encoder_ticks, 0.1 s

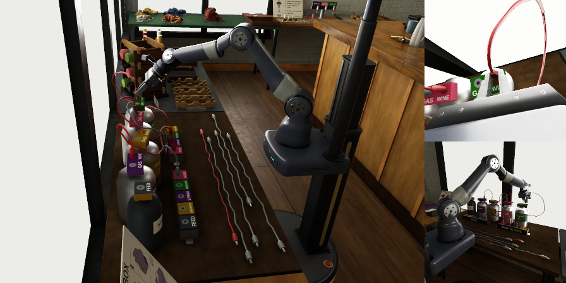R joints 28 52 56 34 36 -49, 729 -269 262, 70 0 -72, 0 -100 -1, 16. Torso joints 513. Base. Camera 698 1295 891, -18 -85 -49, -98 17 6
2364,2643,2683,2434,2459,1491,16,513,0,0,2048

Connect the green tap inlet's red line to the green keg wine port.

2364,2646,2683,2434,2456,1490,0,513,0,0,2048
